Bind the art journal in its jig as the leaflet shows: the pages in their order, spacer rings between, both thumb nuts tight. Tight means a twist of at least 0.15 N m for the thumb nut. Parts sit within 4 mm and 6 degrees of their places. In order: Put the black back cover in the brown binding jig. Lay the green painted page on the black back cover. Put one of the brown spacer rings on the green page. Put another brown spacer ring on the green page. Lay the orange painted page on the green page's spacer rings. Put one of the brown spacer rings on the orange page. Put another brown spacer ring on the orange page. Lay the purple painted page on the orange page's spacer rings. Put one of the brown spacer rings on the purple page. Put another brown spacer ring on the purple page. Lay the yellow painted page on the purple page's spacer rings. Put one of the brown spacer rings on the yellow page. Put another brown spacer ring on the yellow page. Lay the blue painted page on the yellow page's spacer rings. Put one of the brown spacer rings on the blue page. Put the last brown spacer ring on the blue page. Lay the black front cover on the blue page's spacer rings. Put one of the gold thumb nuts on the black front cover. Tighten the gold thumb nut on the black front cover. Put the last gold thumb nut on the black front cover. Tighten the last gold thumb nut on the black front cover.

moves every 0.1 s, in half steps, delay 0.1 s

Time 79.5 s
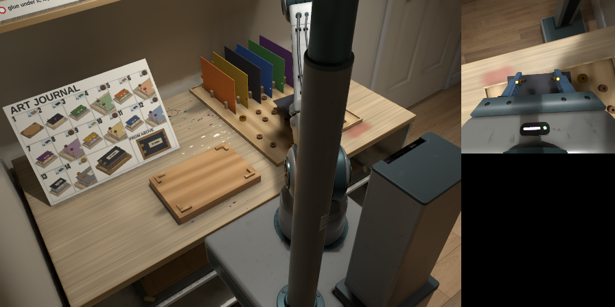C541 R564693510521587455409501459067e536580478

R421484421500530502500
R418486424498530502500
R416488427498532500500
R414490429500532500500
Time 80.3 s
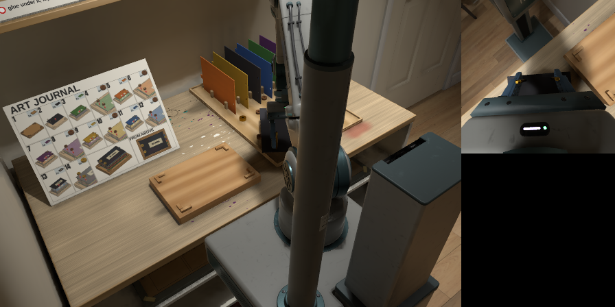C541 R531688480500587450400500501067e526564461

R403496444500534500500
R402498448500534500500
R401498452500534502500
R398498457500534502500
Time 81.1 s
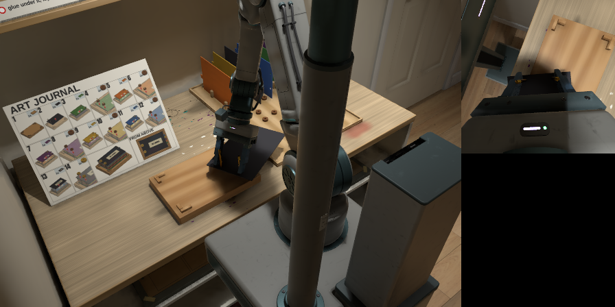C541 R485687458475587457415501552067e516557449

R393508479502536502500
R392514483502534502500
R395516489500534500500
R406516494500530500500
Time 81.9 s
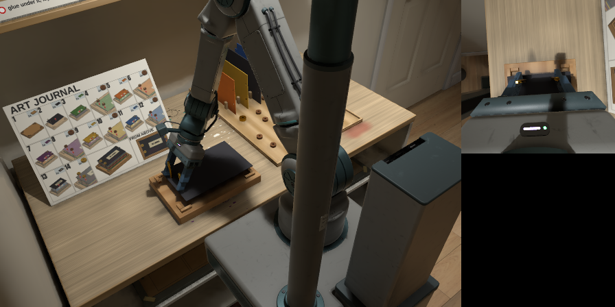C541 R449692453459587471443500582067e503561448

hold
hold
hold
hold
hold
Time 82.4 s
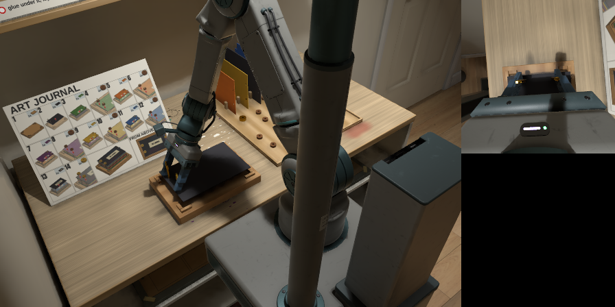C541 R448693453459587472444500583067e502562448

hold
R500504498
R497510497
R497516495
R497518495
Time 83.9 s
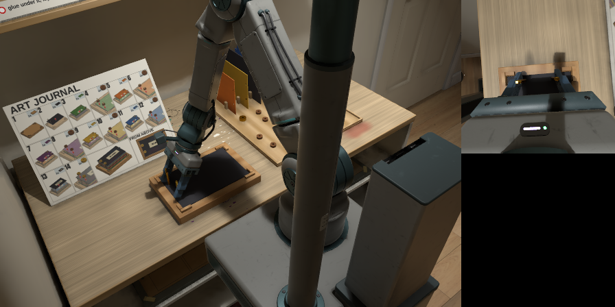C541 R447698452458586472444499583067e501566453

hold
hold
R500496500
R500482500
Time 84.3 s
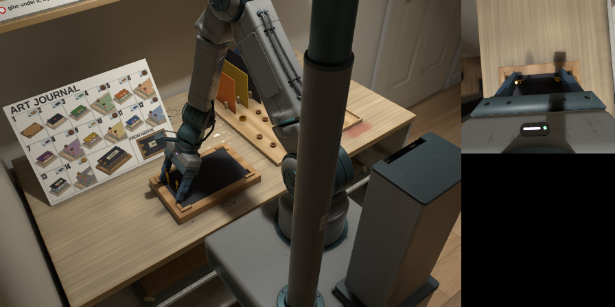C541 R447699452459587472444500583087e500566453

R502464502
R508438508501502504500
R517424519501506506500
R535440546501516512500
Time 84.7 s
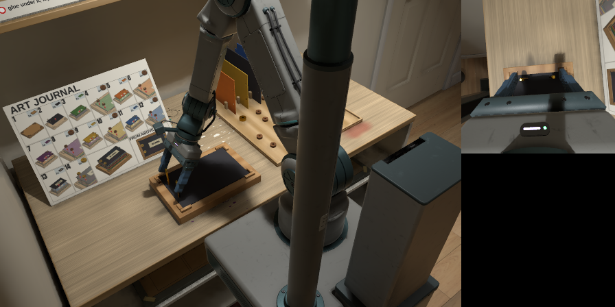C541 R448689453457586473445499583087e503561447

R552468568502524518460
R564490584503528522460
R567498588505528523460
R569502587506530525475
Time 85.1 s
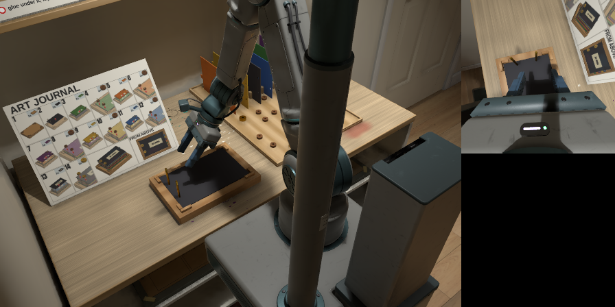C541 R459682468442580483461491591046e515556447

R569502589504530526500
R571504589503530524500
R569502589505530523500
R569502591505530523500
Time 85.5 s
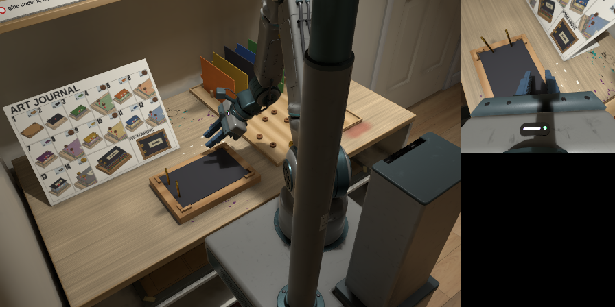C541 R472683484428570498481483597029e527560456

R571502591505530523500
R573502590503530524500
R573500590503530524500
R573500590505530523500
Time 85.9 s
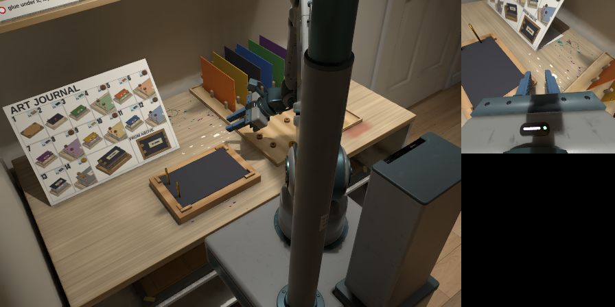C541 R490683506418554519509479597029e538567466

R573500590505530523500
R573500590505530523500
R575502590505530523500
R577502589506532525500
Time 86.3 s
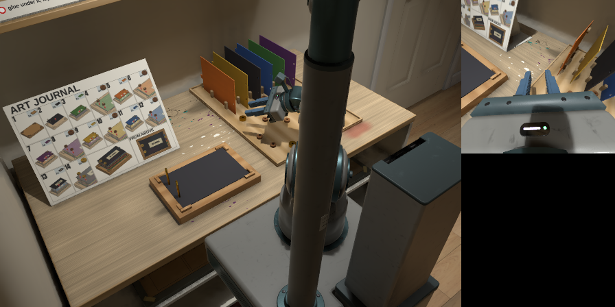C541 R504683523416541536530479593029e550576473

R577500589506532525500
R577500589503530524500
R575500590503530524500
R577500587505530523500
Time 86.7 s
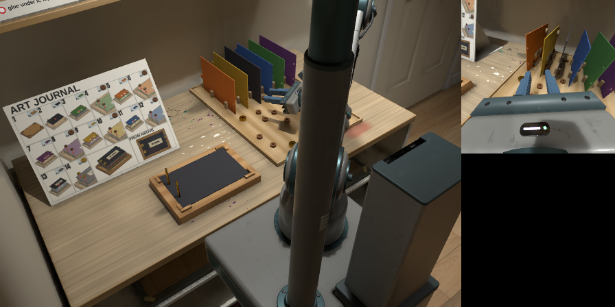C541 R522683544422523558556484582029e561587479

R579500587505530523500
R579500589505532523500
R575502588505530523500
R554506578504526520500
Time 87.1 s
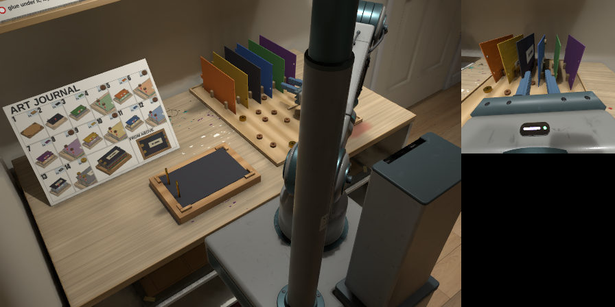C541 R539684563434508574574493567029e570598482

R529510565502522516500
R497512542500514510500
R476514520501506504500
R477508507
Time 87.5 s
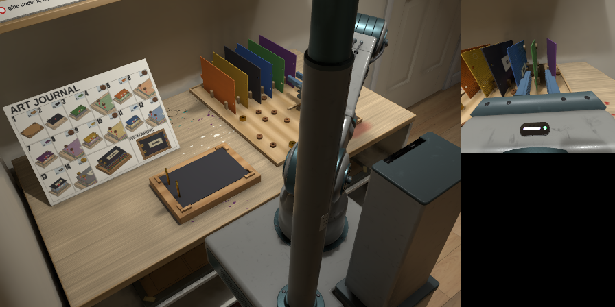C541 R544686575443500582582500557029e573608485

hold
hold
R498500498
hold
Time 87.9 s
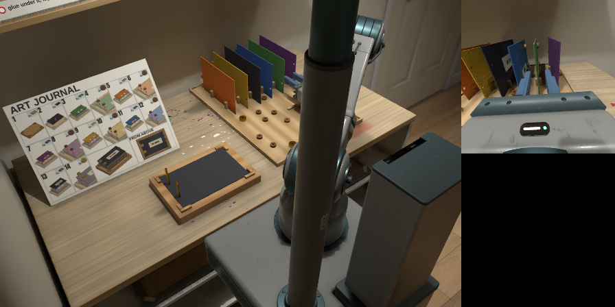C541 R542686575443500583583500557029e572609486

hold
hold
R491502506
R483506516
R474510528
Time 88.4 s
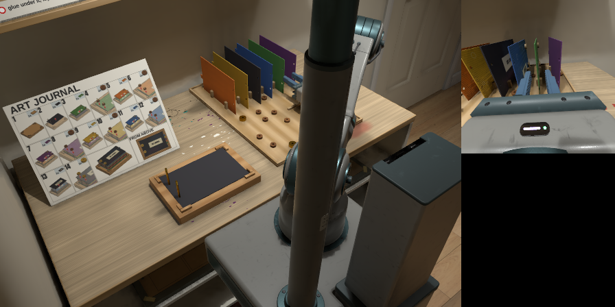C541 R541687576443500582582500557029e572609486

R471512535
R476512532
R484508522
R492504510
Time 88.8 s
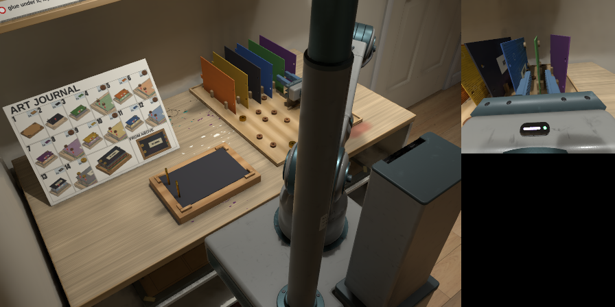C541 R536689582443500582582500557029e568613489

hold
hold
R500500500500500500472
hold
R500500500
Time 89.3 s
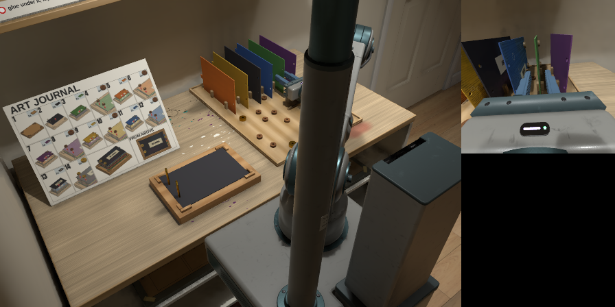C541 R535689583443500582582500557024e568614489

hold
hold
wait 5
R498494498
R498484498
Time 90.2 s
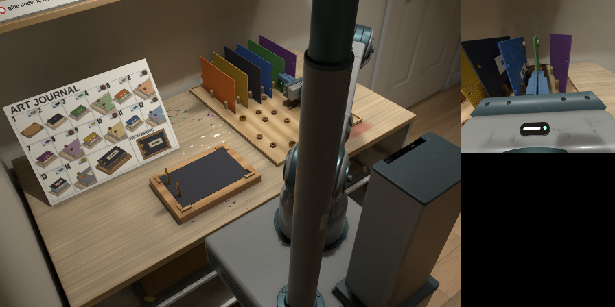C541 R535690584444500583583500556002e568614489

R498462498
R500442498
R501418494503498503500
R501404485509494504500
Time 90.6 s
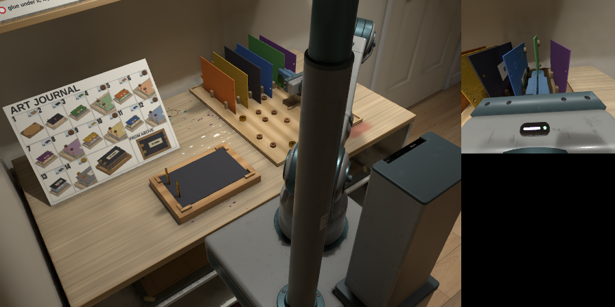C541 R535682583444500583583499556002e567608488

R502400473515490505500
R503406460522486507500
R499418449528480508500
R491432441532478507500
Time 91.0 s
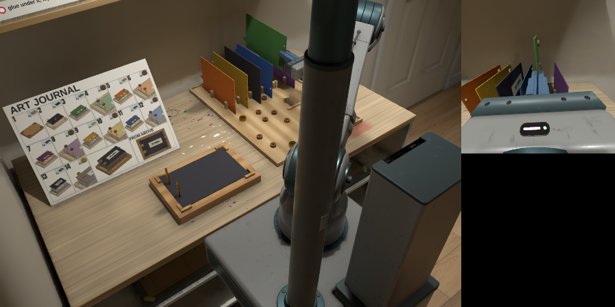C541 R535662578439490578579496561002e569596482

R482448438532478507500
R475460436532476507500e506506501
R471472435532474505500
R467478434532474505500
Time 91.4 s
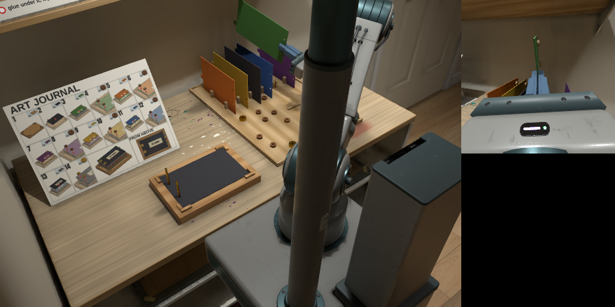C541 R532650565428471563568485571002e572594479

R465482434530474506500
R462488433530472504500e510520506
R461492435530472504500e525528503
R461494435530472506500e534532498
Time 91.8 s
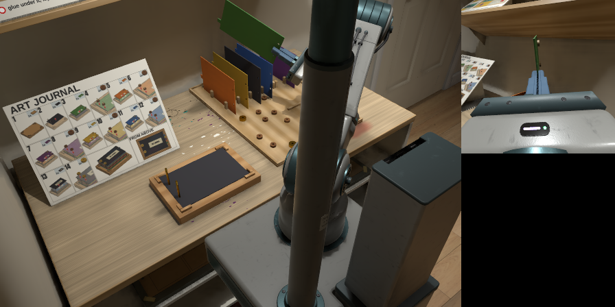C541 R524646551419458540555470578002e573597480

R463496435530472504500e536536498
R463498435530472504500e534538498
R463498436530472504500e531538499
R464500438529470502500e527538500
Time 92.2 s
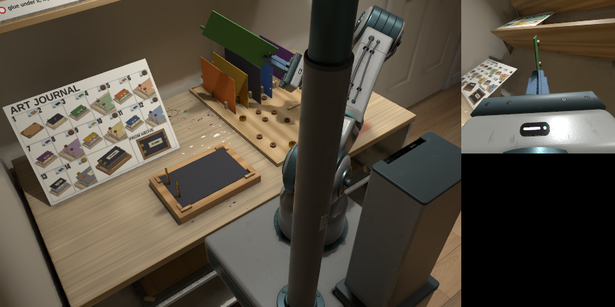C541 R516645537415450513539455580002e580604480

R464500440527470502500e525540501
R466500440528472504500e512534506
R467502442528472506500e504534509
R465502444528470506500e496528511
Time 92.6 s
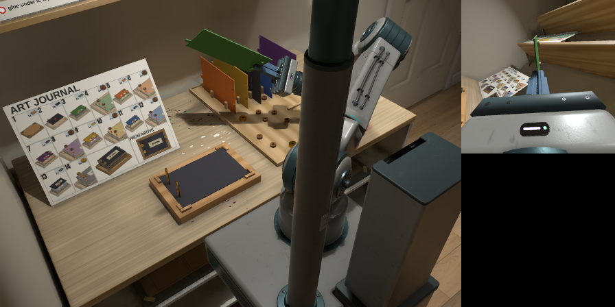C541 R509645524416448485524439576002e585611480

R467502446528472504500e490522512
R470500447528472504500e490522512
R470500449528472504500e485516514
R471502451528472506500
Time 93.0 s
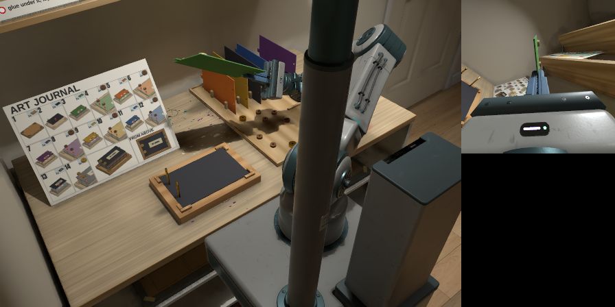C541 R501645512424451457511425566002e583616482

R471504451526472506500
R471504453526472506500
R473504455528474506500
R472506457528474508500
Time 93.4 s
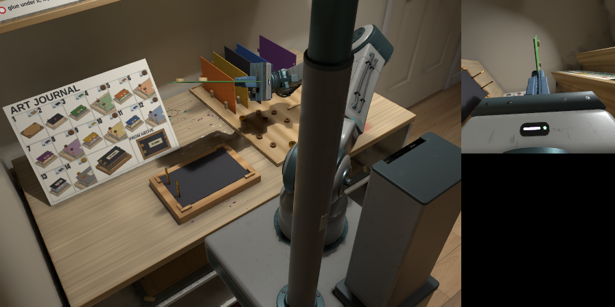C541 R495646502437459434502414551002e577617486

R472506459526472508500
R473508461526474508500
R473510463528474508500
R474510465528474508500
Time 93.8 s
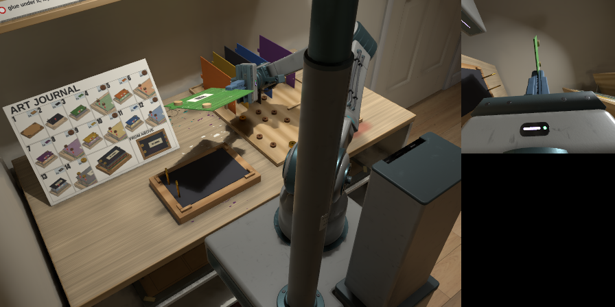C541 R489648493454472416499405532002e568616490

R472512467528474508500
R474514467528474508500
R475516469526472508500
R475516471526472508500
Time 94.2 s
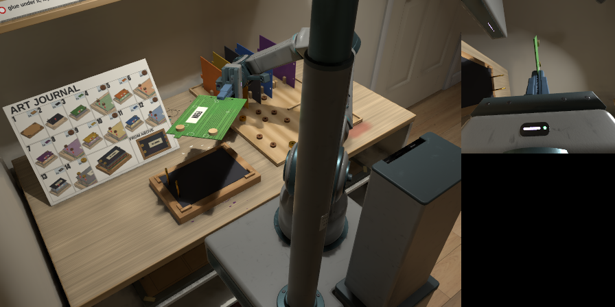C541 R484650486473489404501401511002e558613492

R474518473525472509500
R475518473524472507500
R476520475524470507500
R476520477524470507500
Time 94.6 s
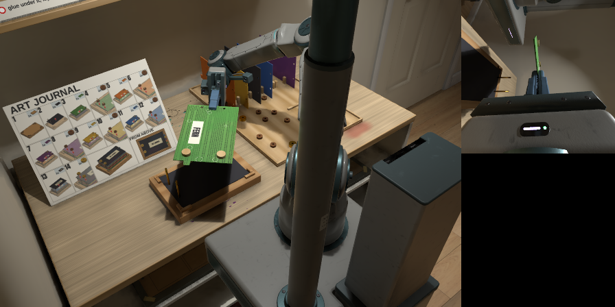C541 R478654480494506400506400493002e547612494

R476522477522470507500
R479522478522468505500
R479522478519466504500
R479522480519466504500
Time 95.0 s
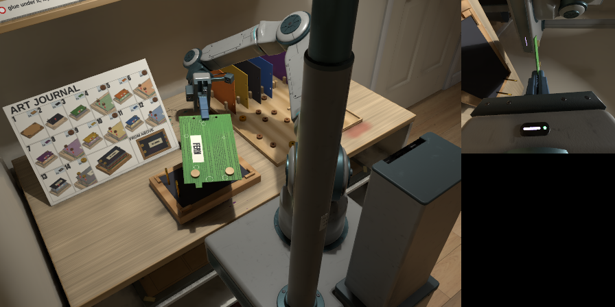C541 R474659475516523404514403479002e536610494

R479522480517466502500
R482520482515464501500
R482520482512462499500
R482522484512462499500
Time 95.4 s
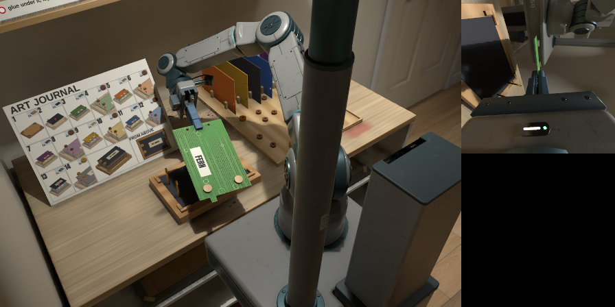C541 R470663471536534413521406472002e523609493

R484520483510464500500e435496484
R486518485510464498500e426478471
R486518485507462496500e417466459
R486518485507460496500e413466452
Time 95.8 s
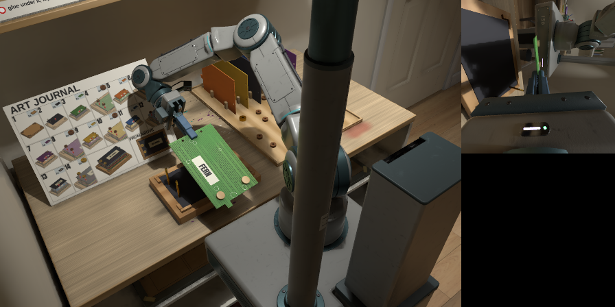C541 R466668468561541432530409471002e508608489

R487516487505462497500e419470448
R489514488505464497500e428478451
R492508493503478497500e456488469
hold
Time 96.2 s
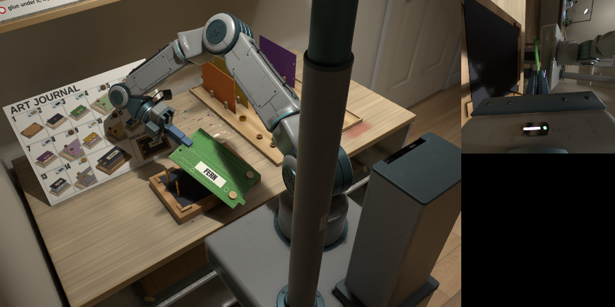C541 R463672465578542453534409477002e491601478

hold
R502500500500500500500
R500502498500496498500
R495506495501484496500e468494476
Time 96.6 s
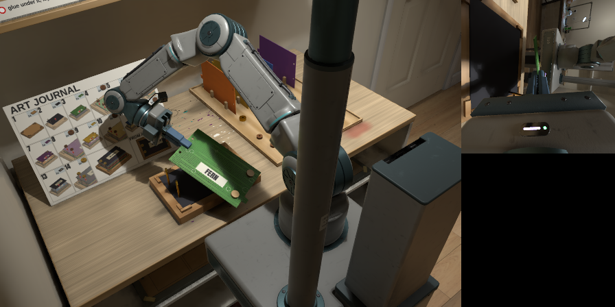C541 R463672464580541456535409477002e489601477

R490512490503470493500e442488453
R486512485502462491500e432490441
R487512489502462489500e436496441
R490512490502462489500e440500442
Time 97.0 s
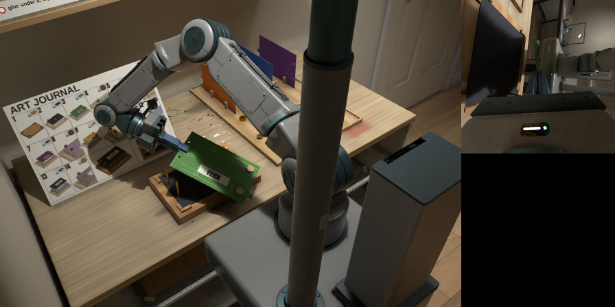C541 R461674462588538472534408483002e479600469

R487512489501462487500e447502444
R487510489499462488500e449506446
R488510490499462488500e456506448
R490512490499462488500e459506446
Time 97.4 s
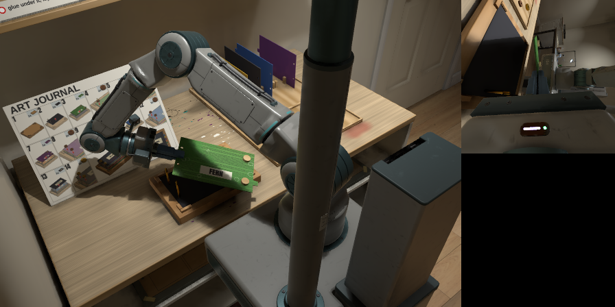C541 R458677460595530498530405491002e468600457

R487512489499464488500e457504438
R487510489499464488500e457500428
R485508489499462488500e460498421
R485510489499462488500e464500420
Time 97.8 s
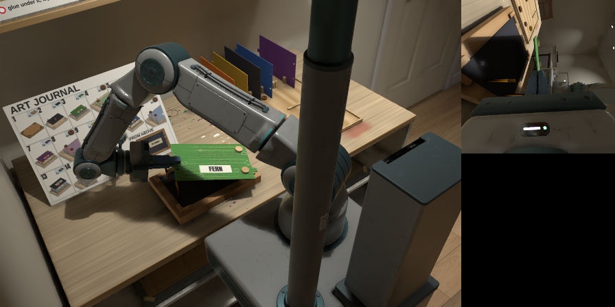C541 R456679458595521524522403499002e459601444

R485510489499464488500e468500419
R488508490499468488500e474502428
R490506492498474490500e480502439
R493504495499482494500e488500456
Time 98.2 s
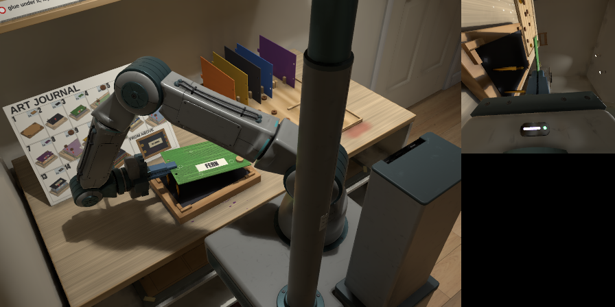C541 R453681456587513548513401504002e452601428

R495502497499488496500
Re497502484
hold
hold
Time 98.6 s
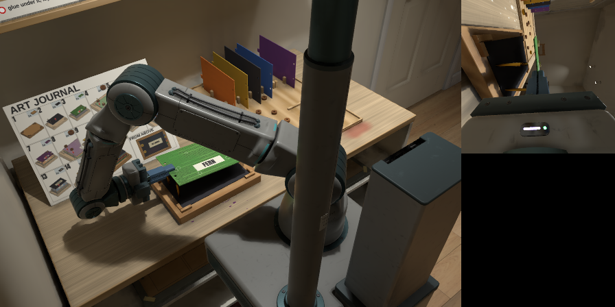C541 R451682455582511556509401506002e450601421

hold
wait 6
R502500502
hold
hold
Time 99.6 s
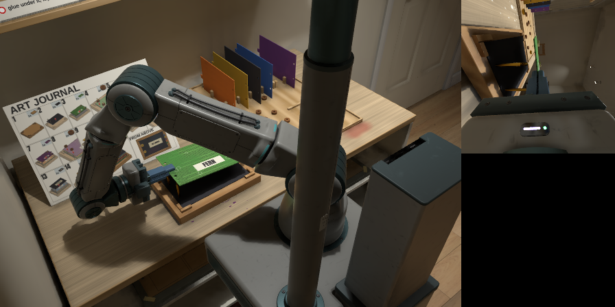C541 R452682455582511556509401506002e450601421

hold
R500504498
R500508498e493508485
R500514498e491512477
R500518498e491514479
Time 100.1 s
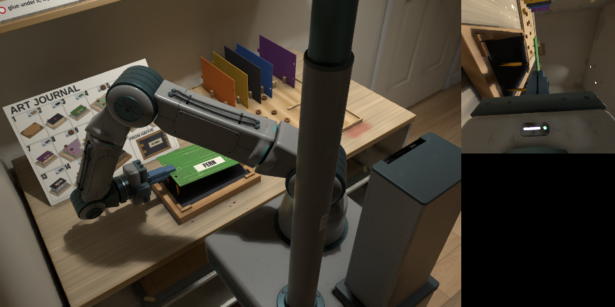C541 R452682455582511556509401506002e449602420

R500518498
R500518500
R500520500
R500522500
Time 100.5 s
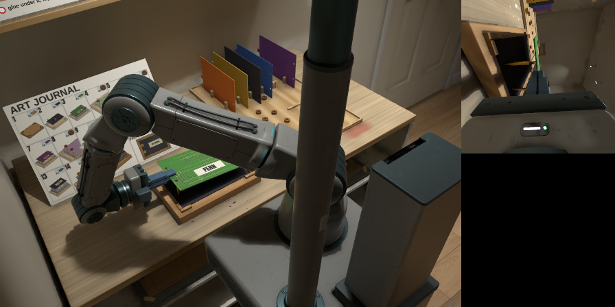C541 R451687455582511556509401506002e448605417

R500516500
R500510502
hold
hold
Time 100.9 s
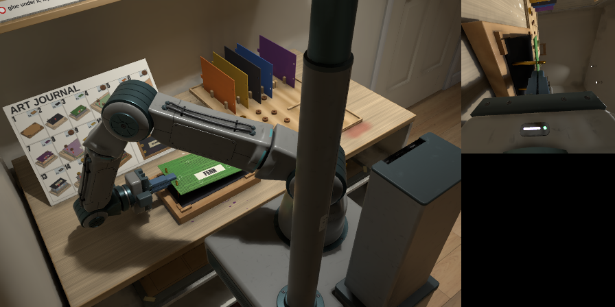C541 R451690455582511556509401506002e447608417

hold
R500510500
R500520500
R502524500
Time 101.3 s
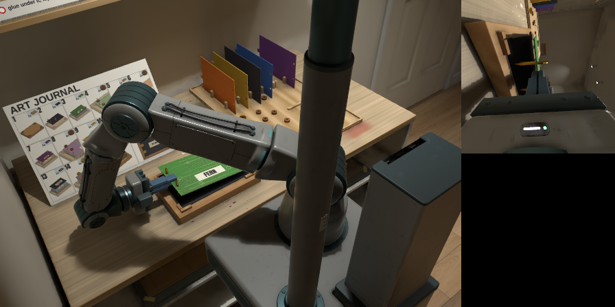C541 R451692455582511556509401506002e447608418

R502522500
hold
R500506500
R500500500
